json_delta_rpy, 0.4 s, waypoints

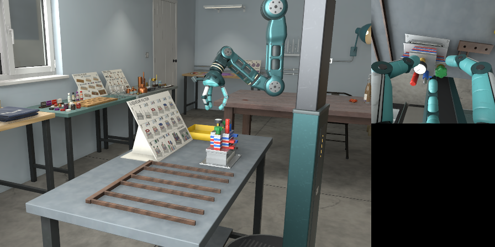R 279 168 1040, -1 3 -100, -26 -97 -3, 53, tips 0 -35 152, 30 17 152, -30 17 152. Base. Camera -424 1592 1316, 50 -84 -22, -86 -51 1

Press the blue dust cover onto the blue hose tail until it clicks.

{"arm": {"position": {"x": 104.7, "y": -46.5, "z": 21.9}, "rotation": {"roll": 1.4, "pitch": 1.0, "yaw": -15.2}, "thumb": {"thumb_x": 0.0, "thumb_y": -0.4, "thumb_z": -0.1}, "index": {"index_x": 0.4, "index_y": 0.3, "index_z": -0.1}, "middle": {"middle_x": -0.4, "middle_y": 0.3, "middle_z": -0.1}}}
